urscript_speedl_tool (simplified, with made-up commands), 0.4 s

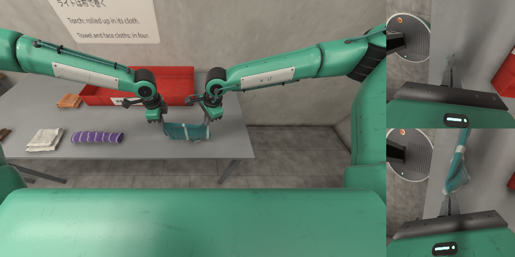R 61 463 358, -7 100 -1, -43 -2 90, 3. L -142 463 351, 6 100 0, -1 0 100, 2. Base. Head 0 55. Camera 627, 0 82 57, 100 0 0

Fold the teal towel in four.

right: speedl(in_tool([-0.032, 0.060, 0.101, 0.07, 0.01, 0.01]), a=5)
right: rq_move(247)
left: speedl(in_tool([0.009, 0.068, 0.101, 0.08, 0.02, 0.01]), a=5)
left: rq_move(248)
set_base([0.000, 0.000, 0.000])
set_head([0.00, 0.00])
